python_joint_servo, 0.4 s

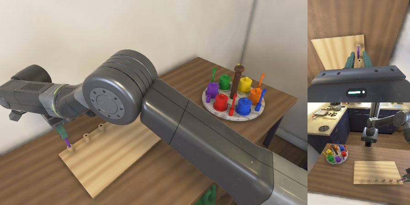R joints -36 68 29 0 82 112, 693 377 118, 0 0 -100, 97 24 0, 24. Torso joints 503. Base. Camera 99 313 631, 68 -36 -64, -52 -85 -7
arm.servo_j([-0.626, 1.192, 0.510, -0.005, 1.438, 1.952])
arm.gripper.move(0.024)
torso.move(0.503)
base.move(0.000, 0.000, 0.000)

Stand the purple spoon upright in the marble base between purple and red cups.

arm.servo_j([-0.627, 1.224, 0.547, -0.005, 1.368, 1.953])
